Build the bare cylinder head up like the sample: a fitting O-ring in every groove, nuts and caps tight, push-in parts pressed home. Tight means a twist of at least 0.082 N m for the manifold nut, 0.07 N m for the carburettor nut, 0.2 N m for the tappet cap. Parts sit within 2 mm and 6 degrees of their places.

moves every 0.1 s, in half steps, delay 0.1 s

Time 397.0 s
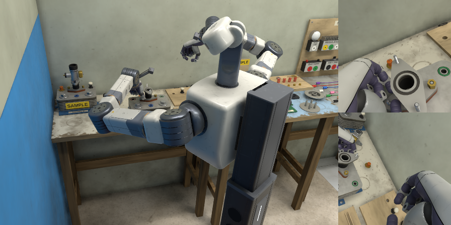C530 R529642621500600500423500563009t518530606i518564608m507543574r490541566l478539559e625626615 L472691614533594509527500404002t518466604i519440606m506457573r490460565l479461559e444656505

L451500492t501495498i501506498m500500498r500500499l500500499
L459500467t499505503i499495503m500500502r500500502l500500501e474496465
L485506455t496506503
L531502475
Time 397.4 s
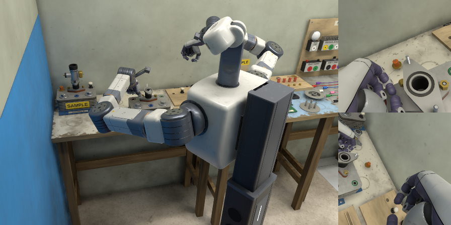C530 R530642621500600500423500563009t518530606i518564608m507543574r490541566l478539559e625626615 L466691613532594509527500404000t519462604i519443605m506457572r490460565l478461558e442655503

L554500505
L541498533500494500500
L507500542500486500500t500499500
L464500520500480500500t500499500
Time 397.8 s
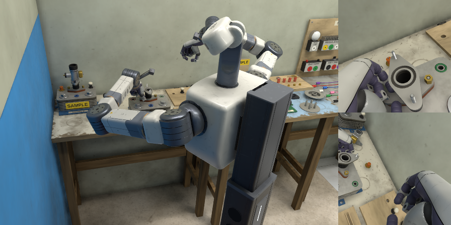C530 R530642621500600500423500563009t518530606i518564608m507543574r490541566l478539559e625626615 L473691613533594510530500404007t517469607i518438608m506457574r490460566l478461559e444655505

L445500491500480500500
L463500465500480500500
L491500458500478500500t497499498i500499500
L536500482500480500500e499504496
